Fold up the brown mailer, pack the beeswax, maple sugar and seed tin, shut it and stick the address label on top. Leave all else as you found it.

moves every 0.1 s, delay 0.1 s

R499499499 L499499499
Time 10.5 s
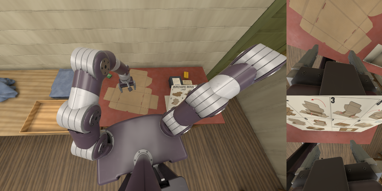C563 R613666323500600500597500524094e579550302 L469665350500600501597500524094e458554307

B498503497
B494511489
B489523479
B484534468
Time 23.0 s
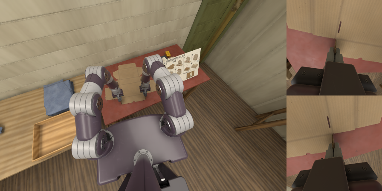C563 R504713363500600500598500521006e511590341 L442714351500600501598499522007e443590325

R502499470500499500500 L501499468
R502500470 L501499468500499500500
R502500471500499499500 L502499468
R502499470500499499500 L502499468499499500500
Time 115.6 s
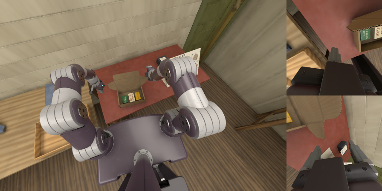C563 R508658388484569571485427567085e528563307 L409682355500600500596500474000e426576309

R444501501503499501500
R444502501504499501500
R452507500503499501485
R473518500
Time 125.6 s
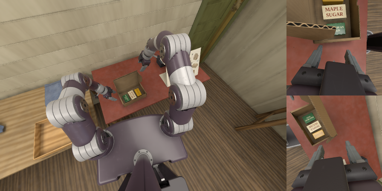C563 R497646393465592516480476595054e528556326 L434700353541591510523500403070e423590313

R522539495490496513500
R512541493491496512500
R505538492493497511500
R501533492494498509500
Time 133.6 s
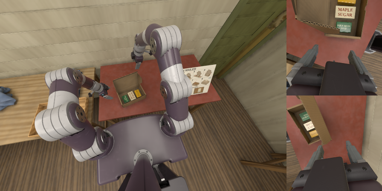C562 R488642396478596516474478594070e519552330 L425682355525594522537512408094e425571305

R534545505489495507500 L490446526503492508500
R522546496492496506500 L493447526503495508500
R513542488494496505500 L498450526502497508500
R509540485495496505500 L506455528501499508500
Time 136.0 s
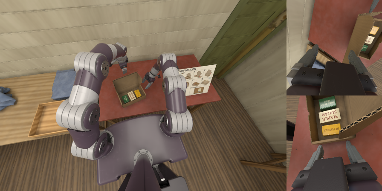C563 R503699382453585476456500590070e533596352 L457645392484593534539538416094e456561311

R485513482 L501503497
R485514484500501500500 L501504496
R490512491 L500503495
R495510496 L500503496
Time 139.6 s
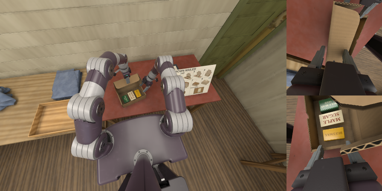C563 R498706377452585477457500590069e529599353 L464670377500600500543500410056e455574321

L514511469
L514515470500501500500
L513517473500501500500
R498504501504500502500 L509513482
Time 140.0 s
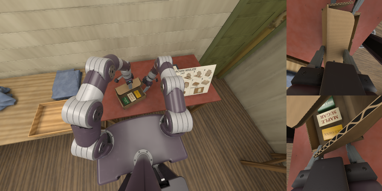C563 R498706377453585474457504590069e529600353 L470674365499600502543502410058e459569315

L503506492
R498503500 L501503497499501500500
hold
hold
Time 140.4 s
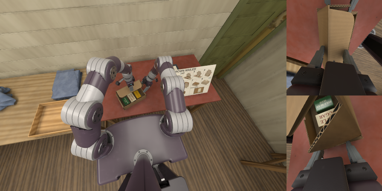C563 R498706377453585475457503590070e529600353 L471676363499600502543503410058e460569314

R498502500506500503500 L499499501499498499500
R498501500510500504500 L497496504498495499500
R498501499512499505500e503491500 L496495506498494499500e498503503
R498502499510497505500 L496495506499495499500
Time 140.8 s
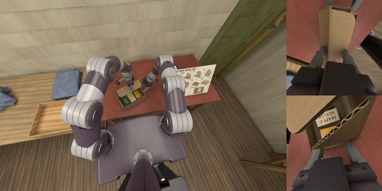C562 R497706377450585482457495590070e529598353 L470675364499600500548501412056e459569315

R497503499507493503500 L496497505500497499500
R496505498504490501500
R495505497502489501500
R495505497502489501500
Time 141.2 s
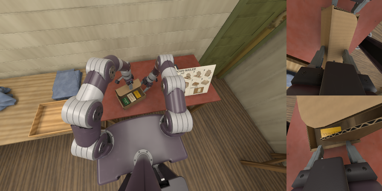C562 R497706377449584481448488585070e529597353 L469674365500600499551499414056e459570316

hold
R497505499503497501500
hold
hold
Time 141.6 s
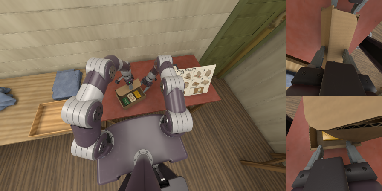C562 R496706376451584477442488580070e528599353 L469674365500600499551499414056e458570315

hold
L503503493509499506500
L507506486517498511504
L511510482511499506500
L510515484502500500504
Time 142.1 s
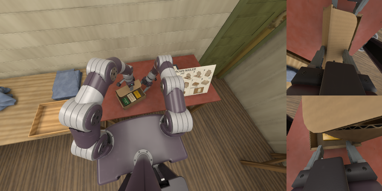C563 R496706376451584476441488580070e528599353 L471676362492599511552513415060e462568311

L507519488
L505520489500501500500
L503513493
R498505500502500501500
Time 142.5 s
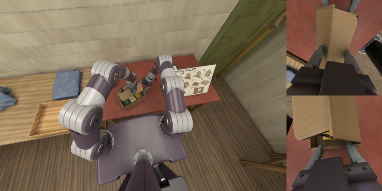C562 R496706376451584477441488580070e528599353 L474682357492599513551516416065e465570310

hold
hold
hold
R499500500501502498500 L499503499500500500503
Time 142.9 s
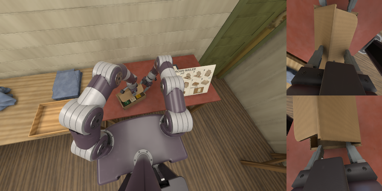C562 R496706376451584476441488580069e528599353 L475683356492599514551516416065e466571310

R500496501500503496500 L499504498
R502497503498505492500 L500505498
R504501503496506490500 L500504497
R503509501496504493500 L500504497
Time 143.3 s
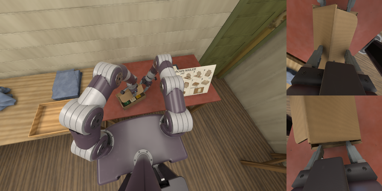C563 R497705376457587476445496584070e527597352 L475685355492599514551516416069e466571309

R500513500 L499506497501499501500
R499509499 L500511497503499503500
L500517497506500504505
L499521500506501504500
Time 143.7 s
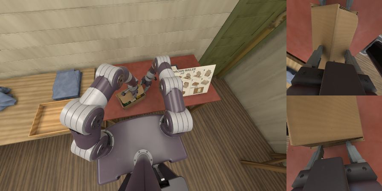C562 R497708378460588474447500585070e526600354 L475688355489598517552520417069e467573310

L498522503504500503504
L497520505503500502500
L496518505502500501508
R499506498 L496516505502500501500
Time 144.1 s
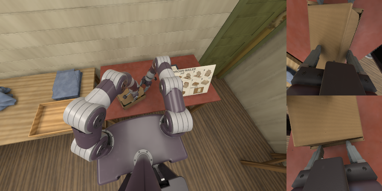C562 R497708378459588474447500585069e526600354 L475697356486597522551526418086e469581310

L497515503501500500508
L499512500495501497500
L501509496488500493500
L504510492484500490500
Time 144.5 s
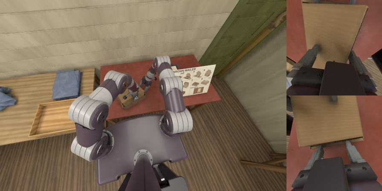C562 R498708378459588475447500585069e526600354 L475703356490598515552518416094e469586316

R500504499 L506511488484500489500
R505493502 L507511486487500492500
R512478506502501498500 L507508487492500495500
R521459509504503493500 L505504491496500497500
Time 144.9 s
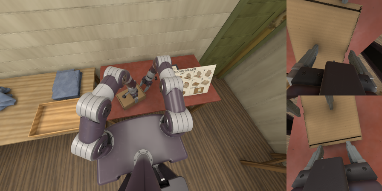C563 R500704378460588475448500585070e528596352 L478706351501600498553498415094e467588320

R528449509506506488460 L502501494
R530445505507507485460 L501492496
R530444500507507484466 L501482498499502499500
R528443495507507484500 L501474503506508498500
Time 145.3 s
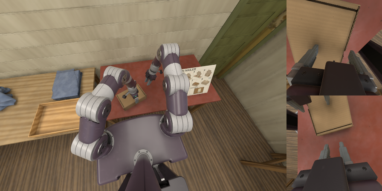C563 R511685381473595486455501589030e530578348 L478704351502600497553497415094e467587320

R525446491506507485500 L501475504511513497500
R515465492503504490500e499474482 L500484502509510498500e499482495
R505486496e499490493
hold
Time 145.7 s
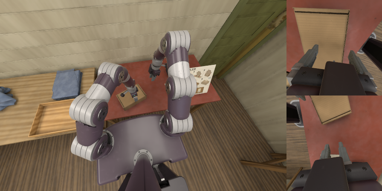C562 R519668380489599495463501593028e530558337 L478696353505600508541506409094e466578318

R500500500500500499500 L500500501500500500472
R508483495502502495500 L501494503506506500500
R518460490505505490500 L503486508515515499500
R524445486505505490500 L505483514520520499500
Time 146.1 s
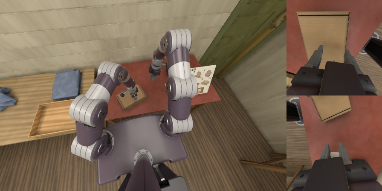C563 R521664378493600497464501593028e530556334 L479695353506599514535511407066e466577315

R525443486 L506487519522521500500
R519459491 L507492523522521502500
R509482497 L507496525522520503500
L507498526523519504500
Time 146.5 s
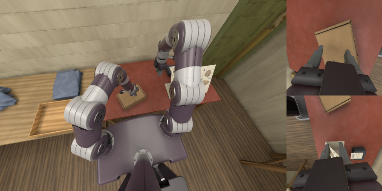C562 R530644375500600500468500595028e533543321 L482690365514589544502544410066e465575314

L507498525524519504500
L506497525524523500500
L507497524523530493500
L507498523522534490500
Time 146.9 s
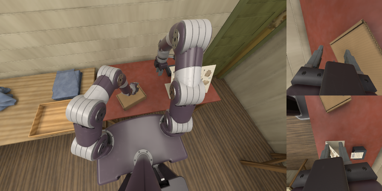C563 R530645374500600500468500595028e533543321 L485690374528573563478568430066e464581315

Re500502501 L507498522523535490500e464535538
L504499515518525493500
L500500505509511496500
hold
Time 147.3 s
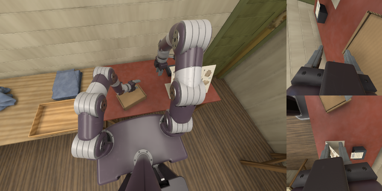C563 R530645374500600500468500595028e534543320 L488689381561551561464586464066e451594326

hold
L500499498500500500500
hold
R498500501
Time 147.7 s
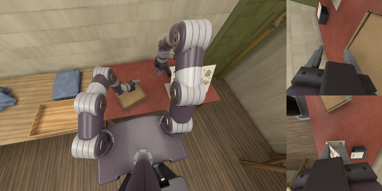C563 R530644374500600500468500595028e534543321 L487689382561550561464587465066e450594327

hold
hold
L500499498
hold
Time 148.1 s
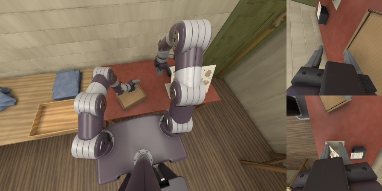C563 R530645374500600500468500595028e534543320 L487689382561550561464587465066e450594326

hold
B501499499
B507493492
B516484481
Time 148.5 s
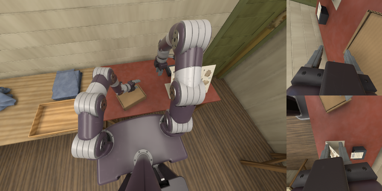C563 R530644375500600500468500595028e534543321 L488689382561550561465587465066e450594327

R502501502 B526475469
B534467459
B540460452
B543456448
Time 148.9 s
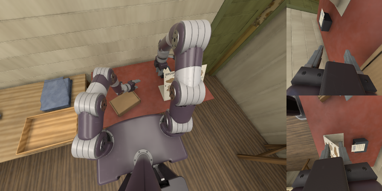C562 R531644375500600500468500595028e532543320 L488689383561550561465587465066e449594324

B543455446
B541457448
B537461454
B531469463
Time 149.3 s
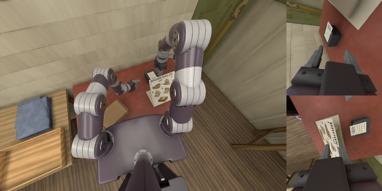C563 R530645374500600500468500595028e531543318 L487689381561550561464586465066e447594322

B523478473
B513488484
hold
hold
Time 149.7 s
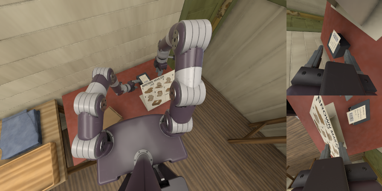C563 R529645373500600499468500595028e532542318 L487689380561550561464586465066e449594325

hold
hold
hold
hold
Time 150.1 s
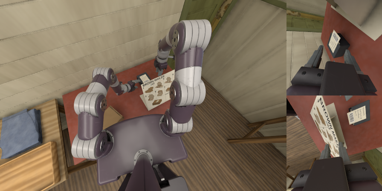C562 R530644375500600500468500595028e534543321 L488689382561550561464587465066e451594327

hold
hold
L508508502505495493470
L518519507511491486500
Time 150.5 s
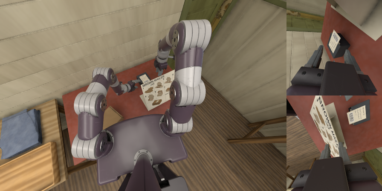C563 R530645374500600500468500595028e534543321 L489690383562546564469589466055e452597327

L521525508513489483500
L521524508513488483500
L520523507514487483500
L520522507513488483500
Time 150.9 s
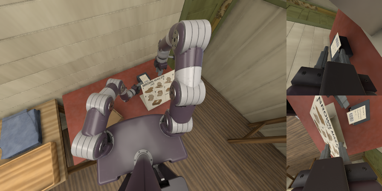C563 R530645374500600500468500595028e534543320 L497700386559522578492597478036e458617325

L518517513509492489500
L517510521
L512504520
L508501513
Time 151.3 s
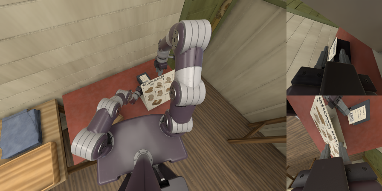C563 R530645374500600500468500595028e533543321 L505706394554506584507599489036e465638320

R499499499 L503500505
hold
hold
hold
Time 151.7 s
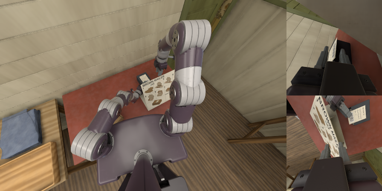C563 R530645375500600500468500595028e533543321 L507706396554506584507599488036e466640319

L499500500500500500464
hold
L500500499
L500500499498500500500
